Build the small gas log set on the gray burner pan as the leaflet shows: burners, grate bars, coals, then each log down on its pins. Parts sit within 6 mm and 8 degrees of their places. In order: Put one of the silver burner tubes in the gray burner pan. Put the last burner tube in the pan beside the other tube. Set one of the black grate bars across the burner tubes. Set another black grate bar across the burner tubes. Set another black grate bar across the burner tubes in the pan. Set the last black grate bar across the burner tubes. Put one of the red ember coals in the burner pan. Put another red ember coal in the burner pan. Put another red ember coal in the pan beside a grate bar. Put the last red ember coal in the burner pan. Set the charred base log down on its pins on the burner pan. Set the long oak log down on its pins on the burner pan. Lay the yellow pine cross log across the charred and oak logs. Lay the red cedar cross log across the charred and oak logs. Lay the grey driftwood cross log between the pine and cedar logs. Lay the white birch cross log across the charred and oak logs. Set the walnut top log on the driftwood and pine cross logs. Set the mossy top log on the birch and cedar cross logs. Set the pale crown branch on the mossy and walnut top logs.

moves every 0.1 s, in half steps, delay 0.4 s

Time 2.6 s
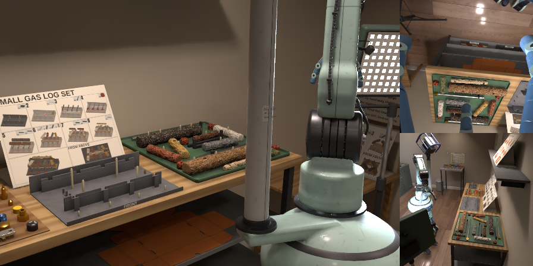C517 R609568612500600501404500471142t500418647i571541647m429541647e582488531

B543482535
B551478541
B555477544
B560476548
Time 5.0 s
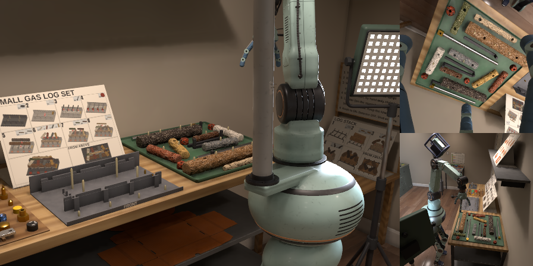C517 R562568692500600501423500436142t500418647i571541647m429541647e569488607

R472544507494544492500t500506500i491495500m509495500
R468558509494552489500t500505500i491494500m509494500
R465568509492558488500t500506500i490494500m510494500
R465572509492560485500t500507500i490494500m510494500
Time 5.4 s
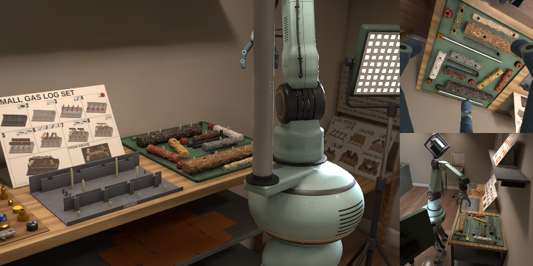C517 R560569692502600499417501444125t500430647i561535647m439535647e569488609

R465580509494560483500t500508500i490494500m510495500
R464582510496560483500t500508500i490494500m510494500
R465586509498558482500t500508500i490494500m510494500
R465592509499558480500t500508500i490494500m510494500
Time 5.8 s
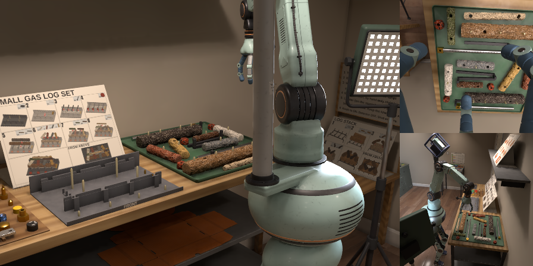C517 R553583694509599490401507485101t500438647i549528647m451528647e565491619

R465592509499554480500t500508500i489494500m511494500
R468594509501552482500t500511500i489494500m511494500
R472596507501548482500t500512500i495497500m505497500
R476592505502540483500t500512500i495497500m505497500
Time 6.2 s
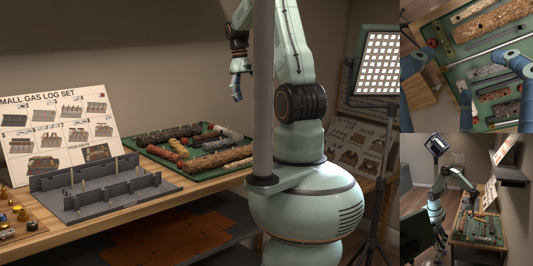C517 R545602696516597481406521528077t500447647i537521647m463521647e558499633

R480584504502530486500t500512500
R485572502502522491500t500503499i495497498m505497498
R490560502503516494500t500509497i486492495m514492495
R496550502501510496500t500503499i497498499m503498499
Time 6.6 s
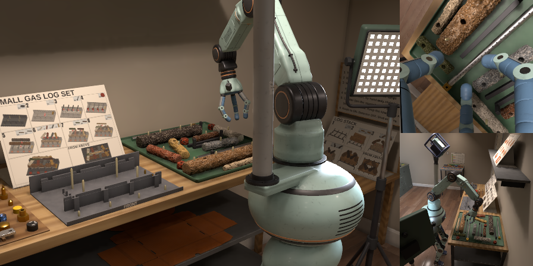C517 R538623698522594474427534560053t500460647i527516647m473516647e550511647

R499534501t500509498i492496497m508495497
R500522500t500501502i507504503m493504503
R500510500
hold
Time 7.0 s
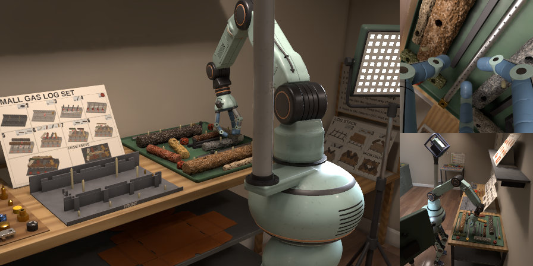C517 R536636698524593471439537570039t500468646i522512645m478513645e545522655

hold
hold
R499510501501502501500
R497524503
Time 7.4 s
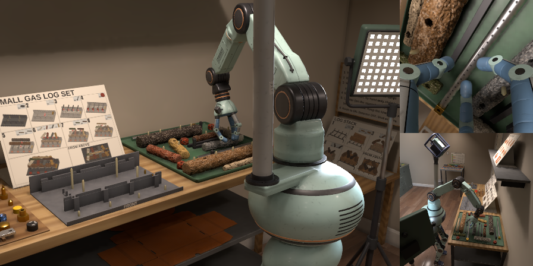C517 R536642699524593471441538571037t500473647i523513646m477513646e544525657

R497536503
R499542501
R500538500
R500528500
R500514500
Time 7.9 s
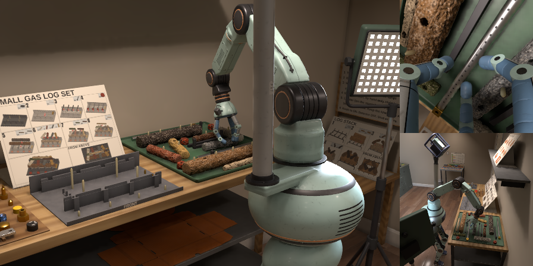C517 R535644699523593471441537572040t500472647i524514647m476514647e544526658

Rm500502500
hold
Ri500503501m500503501
Ri500504501m500504501
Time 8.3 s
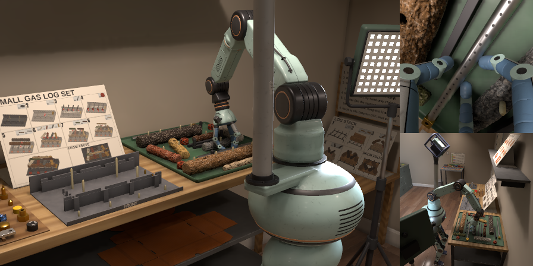C517 R535652699523593471441537572039t500472647i524513647m476512646e542531661

R500506500t500503499i497501500m502501500
R499504501t500507498i493498498m507498498
R499504501509500508500t500508497i491497497m508497497
R499502501527500521500t500506498i493498498m507498498
R500500500538500532500t500496501i504504502m496504502
R500502500543500536500t500494502i506504503m494504503
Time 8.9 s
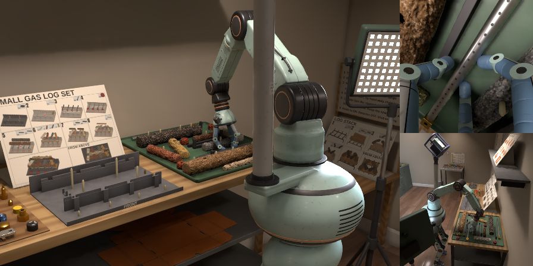C517 R535652699523593472441537572038t500473647i524512646m476512646e542531661

R500504500534500528500t500494502
R501502501519502515500t500498501
hold
hold
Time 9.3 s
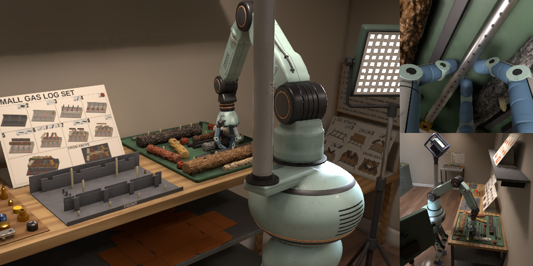C517 R534653700506599492437510577028t500477645i518511645m481511645e546523657

Rt500505500i495497500m505497500
Rt500511500i490494500m510494500
R499504501500498500500t500512500i489494500m510494500
Rt500500499i498499499m501499499
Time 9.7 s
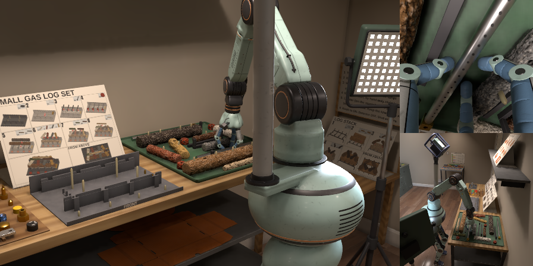C517 R534653700497600504437495578037t500473646i522513647m477513646e550517653

Rt500506495i492494493m508494493
Rt500514491i484488487m517488487
R499500501t500519490i481486485m520487486
R497486500t500518491i484488488
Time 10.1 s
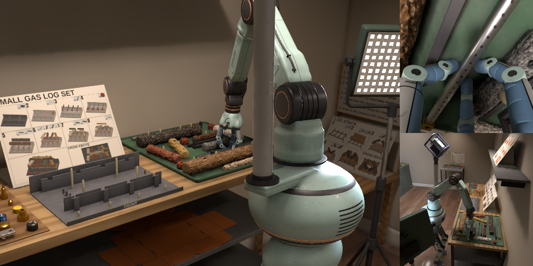C517 R534653700497600504437495577023t500479647i516510647m484510647e550517653

R494472495t500520491i487489491m512490492
R475458474m512490492
R452452454
R435454435
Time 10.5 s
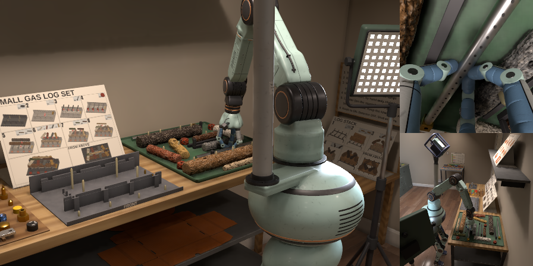C517 R534653700497600504437495577010t500479645i506507640m494507640e550517653

R421458423
R415462418
R414466414
R414472414
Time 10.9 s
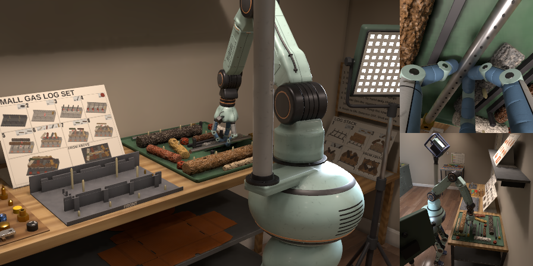C517 R526644693497600504437495577010t500480646i506507641m494507641e548511646

R412474412
R411476414
R409478412
R409480412
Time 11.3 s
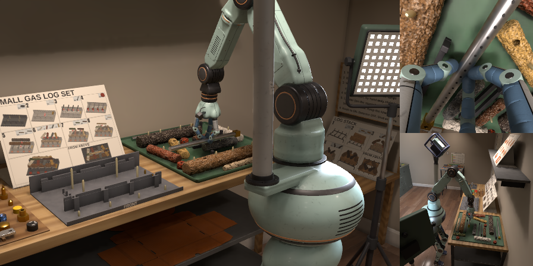C517 R510637678497600504437495577010t500480646i506507641m494507641e542504633

R412482415
R411484414
R408486414
R409488412
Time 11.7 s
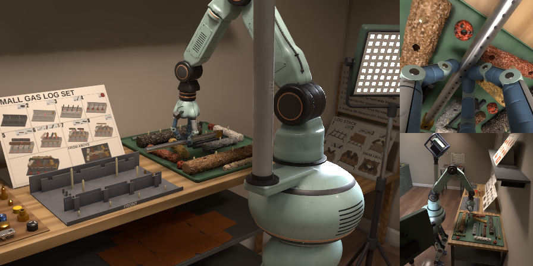C517 R491632658497600504437495577010t500480646i506507641m494507641e535502622

R409490412
R411494414
R411496414
R411500414
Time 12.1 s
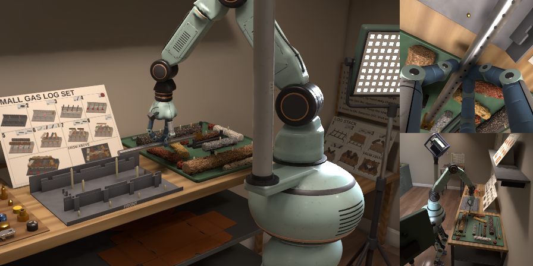C517 R469628637497600504437495577010t500480646i506507641m494507641e528503613

R418506420
R430514434
R448518450
R466520466
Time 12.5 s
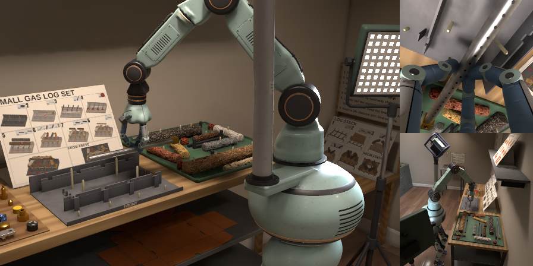C517 R449627618497600504437495577010t500480646i506507641m494507641e518507605

R482518484
R494512495
hold
hold
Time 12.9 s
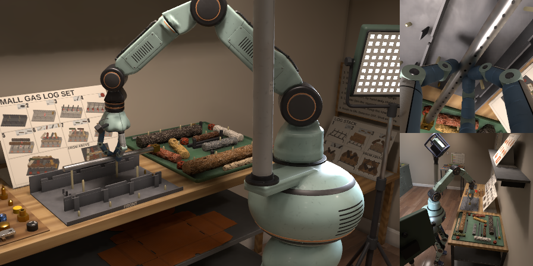C517 R435630604497600504437495577010t500480646i506507641m494507641e508515598

hold
R500504500
R500508500500498500500
R501516501
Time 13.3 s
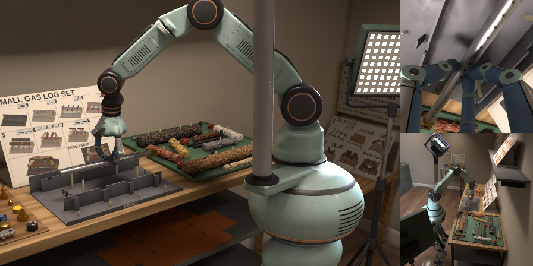C517 R434632603497600504437495577010t500480646i506507641m494507641e505517597

R501524501500498497500
R501530499
R501534499
R500536500
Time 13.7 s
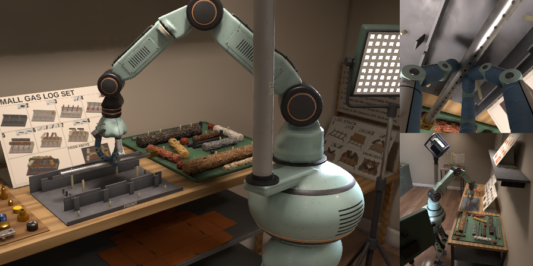C517 R434633603496600503436495577010t500480646i506507641m494507641e505518597

R500538500
R500538500
R501538501
R500532500
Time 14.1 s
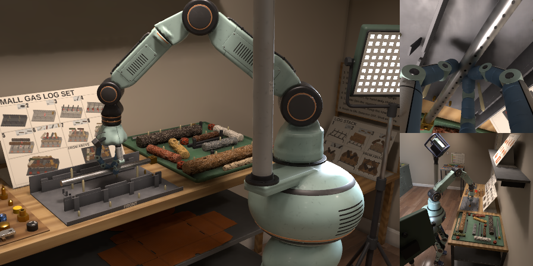C517 R434641603498600503436496576010t500480646i506507641m494507641e502521597

R501526499
R500518500
R501512501
hold
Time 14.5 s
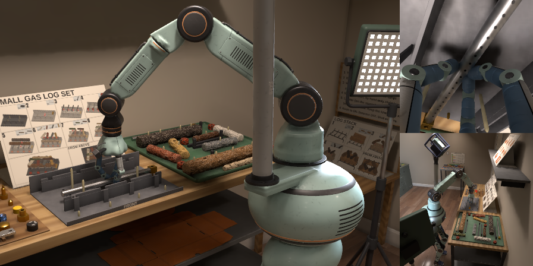C517 R434648603498600503436496576010t500480646i506507641m494507641e499526598

hold
R500502500t500519490
Rt500513493i494493495m505493495
Rt500501498i508501502m492501502
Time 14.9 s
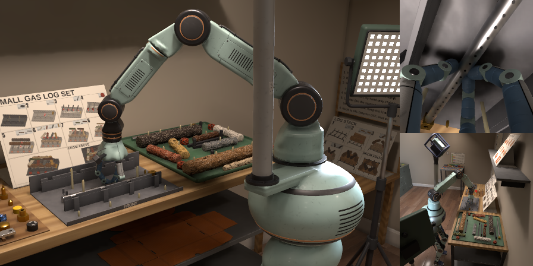C517 R434653603498600503436496576010t500480646i506507641m494507641e497529598

Rt500493501i517506505m483506505
Rt500492501i520507506m481507506
R500500500t500493502i519507505m482507505
Rt500494501i508503502m493503502
Ri501501500m499501500
Rt500496501
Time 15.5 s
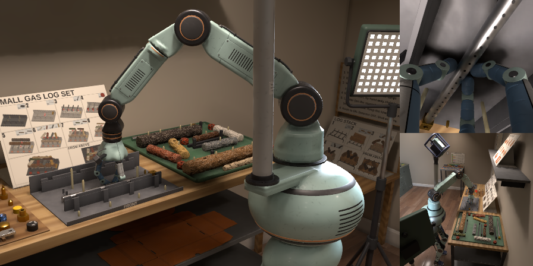C517 R434653603498600503436496576018t500477645i510509643m489509642e497529598

R500498500
R500494500
R500482500t500499500
R500466503t500502500
R504442520501500501500t500503499
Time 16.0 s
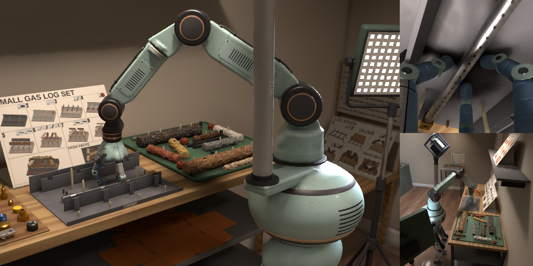C517 R434653603498600503436496576042t500472646i525515647m475515647e497529598

R509424541
R516426571503500503500
R520438600504500504500
R525452615504500504500
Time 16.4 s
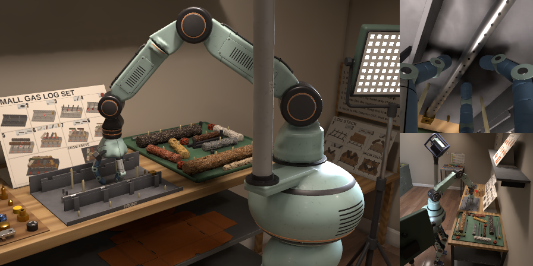C517 R434649603498600503435496576043t500470647i525514647m475514647e499526598

R526466618506502503500
R526476623507502504500
R527482625507500504500
R528488627506500505500
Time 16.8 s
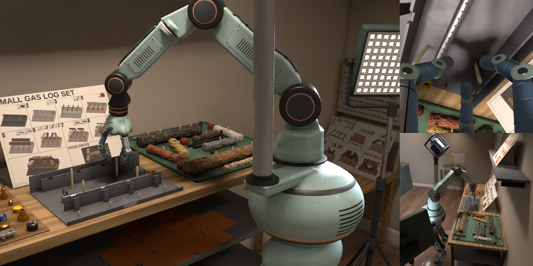C517 R437635615495600505436493576041t500472646i525514647m475514647e507517604

R527492625506500505500
R526496626507500504500
R526500623507502504500
R526504626507502504500
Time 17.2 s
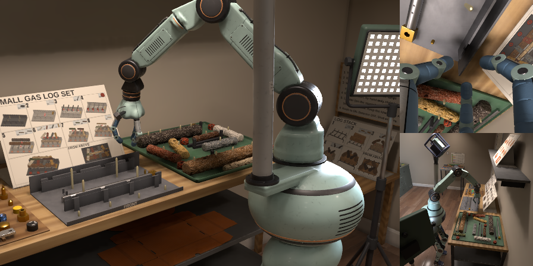C517 R443628641492599509436488576041t500472646i525514647m475514647e514514614

R526506623506500505500
R527510622506500505500
R529512626507502504500
R526514623507502504500
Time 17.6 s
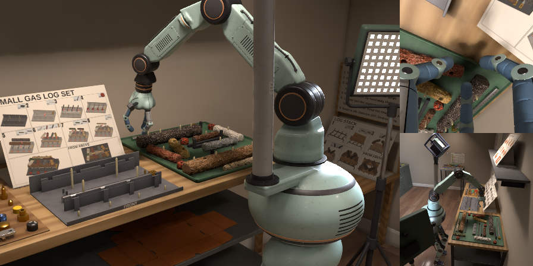C517 R449626669489599513437483576041t500472646i525514647m475514647e518516626

R526518623506500505500
R527522625506500505500
R527524622507502504500
R524528616509502505500
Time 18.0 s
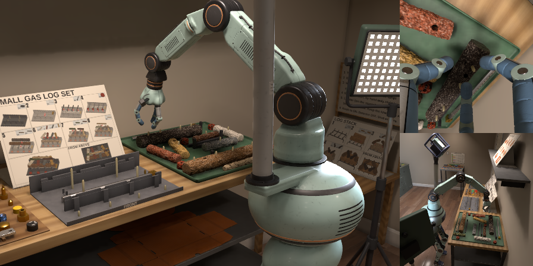C517 R455628696486598517438478575041t500472646i525514647m475514647e520523639

R522534609506500505500
R519536593504500504500
R515536573504500504500
R506530544
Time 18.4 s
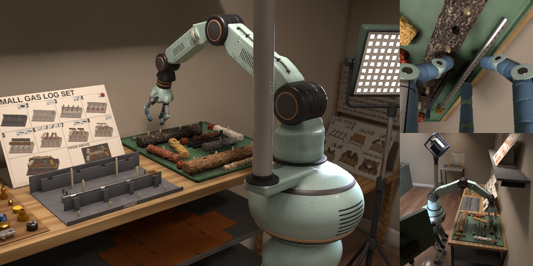C517 R462632727483596521439473575041t500472646i525514647m475514647e522536652

R502526521
R500514508
hold
hold
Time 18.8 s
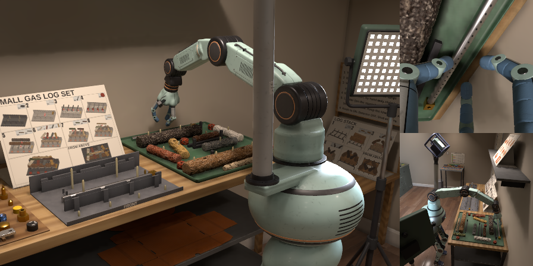C517 R466639747480595524440469574041t500472646i525514647m475514647e524555663

hold
R500508497503502500500
R500518497
R500528497501502501500
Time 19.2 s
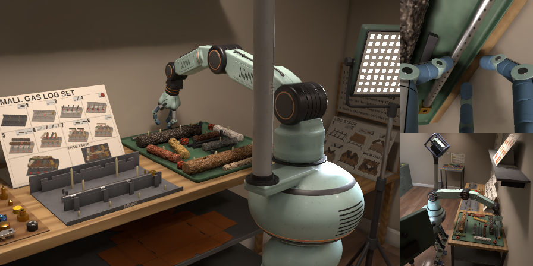C517 R467643750480595525440468574041t500472646i525514647m475514647e525560664

R500534500
R500530500
R500524500
hold
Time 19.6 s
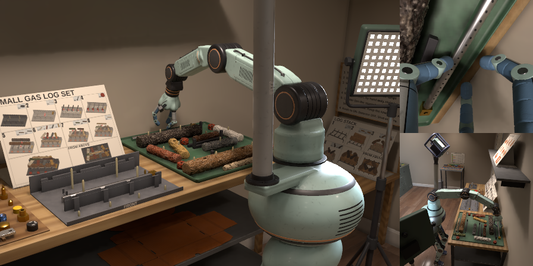C517 R467645750480594526441467574041t500472646i525514647m475514647e524560664

R500508500
Rt500497502
hold
R500506500
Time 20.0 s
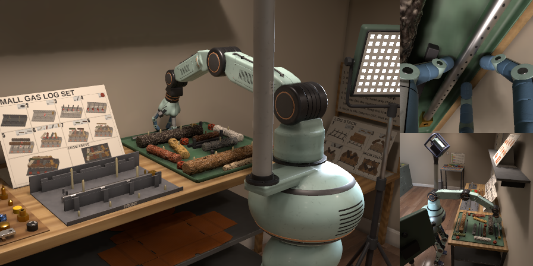C517 R466650750480594526442467574041t500473646i525514647m475514647e524563665

R503506497t500501499i495497498m505497498
R507504493499500499500t500505499i490494497m510494497
R512504487493500493500t500506498i488493496m511493496
R516502479488500489500i492495497m508495497
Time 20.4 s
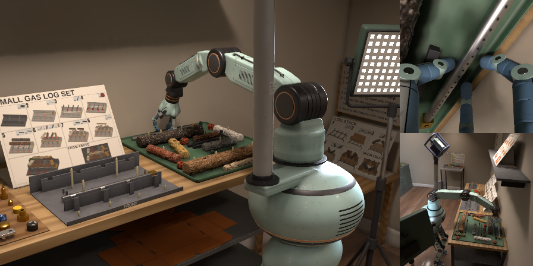C517 R467651750479594526442467574039t500474646i525514647m475514647e524563665

R517502478485500489500t500494502i506503502m494503502
R516504479487500491500t500491503i510505504m491504504
R513506482490500491500t500490503i511505504m489505504
R509506487493500493500t500492503i506502502m492503503
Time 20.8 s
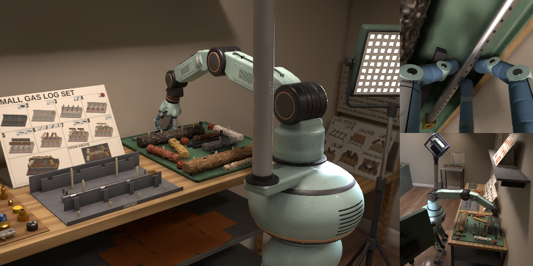C517 R468651748483596523441471575022t500480644i516510644m484510644e524562665

Rt500493502i501500500
Ri498499499
R501506499m500499500
Rt500494502m501498499
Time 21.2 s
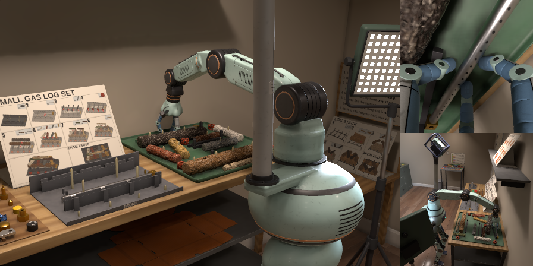C517 R472652743489598514439482577038t500475646i524514647m476515647e524564665

Rm502498499
Rm503497499
hold
Rt500493502m503497499
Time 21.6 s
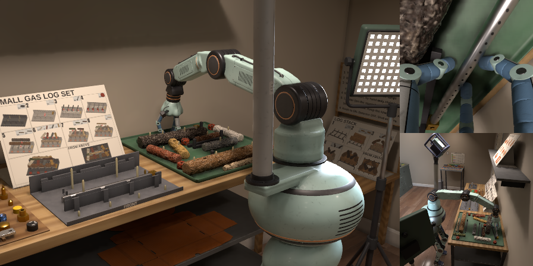C517 R472652743490599513439483577040t500474646i523513647m473516648e524565665

Rm503498499
hold
Rm502499499
hold
Rt500499502i497498500m504498500
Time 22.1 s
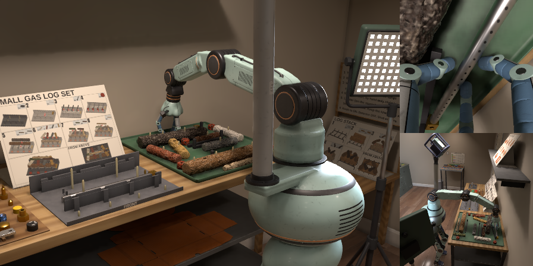C517 R472652743490599513439483577037t500474646i523513647m476513647e524565665

Rt500510501i490494500m510494500
Rt500511500i490494500
R499506501500500500500t500503499i498499499m503498499
Rt500508496i491495495m510493494
Rt500516491i483490488m518487487
Rt500521489i478486485m523484484
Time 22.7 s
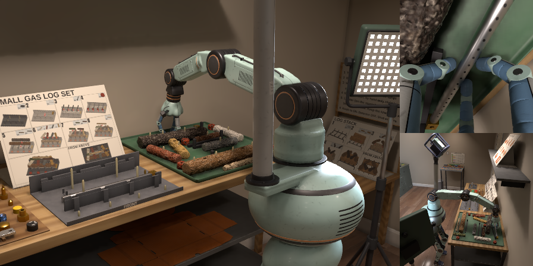C517 R472651743490599513439484577026t500479647i518510647m482511647e524565665

R499490501t500521489i484487489m516486488
R499474501t500523488i490487492m509486493
R499452501m508486493
R501436499i491486492m508485493
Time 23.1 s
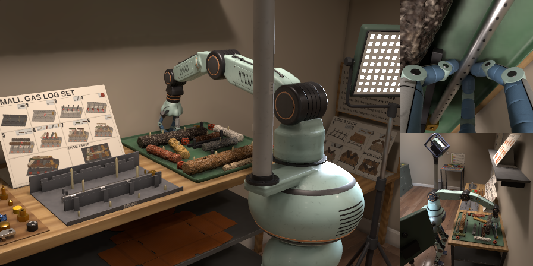C517 R472652743490599513439484578016t500480646i511508644m490510644e524565665

R505436477
R506446449t500522488i491484491m507484491
R504452415
R500456392
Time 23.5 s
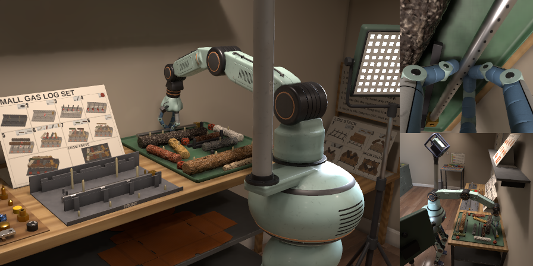C517 R472645743490599513439484577010t500481646i507508642m495508642e524562664

R494458379t500521489i485488488m514487488
R488464376
R480470376
R473472375
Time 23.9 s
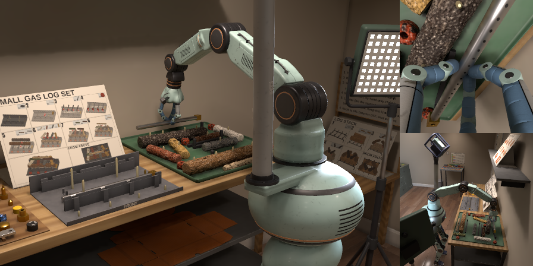C517 R473634730490599514439483577010t500481646i507507643m495508643e525542658

R470476375
R467478376499502499500
R464482379
R461484379
